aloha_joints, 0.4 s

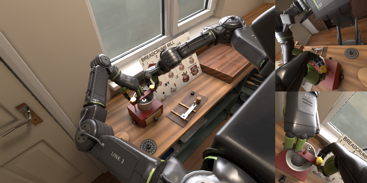R joints 97 30 -97 112 57 -81 86, 494 -61 177, 0 0 -100, 100 0 0, 20, tips 10 29 124, 24 64 125, 6 63 125, -10 43 56, -22 42 51. L joints 78 18 -62 63 106 -104 -85, 495 64 179, 1 0 -100, 70 71 0, 21, tips 12 -28 124, 24 -66 125, 6 -63 125, -10 -43 56, -22 -41 51. Torso joints 426. Base. Camera 63 296 682, 62 -38 -69, -62 -77 -13
[1.353, 0.306, -1.086, 1.106, 1.850, -1.822, -1.479, 0.22, 0.012, -0.028, 0.124, 0.024, -0.066, 0.125, 0.006, -0.063, 0.125, -0.010, -0.043, 0.056, -0.022, -0.041, 0.051, 1.700, 0.524, -1.688, 1.961, 0.999, -1.412, 1.505, 0.21, 0.010, 0.029, 0.124, 0.024, 0.064, 0.125, 0.006, 0.063, 0.125, -0.010, 0.043, 0.056, -0.022, 0.042, 0.051, 0.426, 0.000, 0.000, 0.000]

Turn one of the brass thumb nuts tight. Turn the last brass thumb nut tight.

[1.324, 0.376, -1.071, 1.220, 1.833, -1.705, -1.281, 0.32, 0.013, -0.024, 0.124, 0.024, -0.070, 0.126, 0.006, -0.068, 0.125, -0.010, -0.042, 0.056, -0.021, -0.041, 0.052, 1.689, 0.583, -1.679, 1.966, 1.024, -1.270, 1.290, 0.34, 0.013, 0.022, 0.124, 0.024, 0.071, 0.125, 0.006, 0.070, 0.125, -0.010, 0.041, 0.058, -0.021, 0.040, 0.054, 0.426, 0.000, 0.000, 0.000]
